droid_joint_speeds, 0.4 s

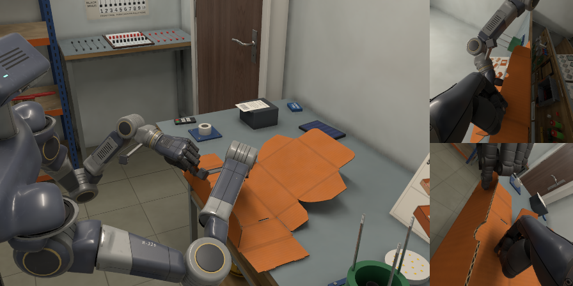R joints 17 76 -65 68 83 -66 -40, 591 31 14, 23 6 -97, 16 98 10, 0, tips 21 44 80, 19 38 120, 6 43 74, -10 40 66, -22 39 60. L joints 48 38 -48 119 64 -69 -43, 488 93 69, 60 -25 -76, -24 85 -47, 0, tips 21 -44 80, 18 -45 123, 7 -43 74, -10 -40 66, -22 -38 60. Torso joints 372. Base. Camera 117 -898 727, 36 81 -47, 91 -40 0

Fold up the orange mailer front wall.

[0.00, 0.00, 0.00, 0.00, 0.00, 0.00, 0.00, 1.00, 0.000, 0.000, 0.000, 0.000, 0.000, 0.000, 0.000, 0.000, 0.000, 0.000, 0.000, 0.000, 0.000, 0.000, 0.000, -0.15, 0.00, 0.13, -0.62, 0.38, 0.22, 0.15, 1.00, 0.000, 0.000, 0.000, -0.001, -0.002, 0.002, 0.000, 0.000, 0.000, 0.000, 0.000, 0.000, 0.000, 0.000, 0.000, 0.000, 0.000, 0.000, 0.000]
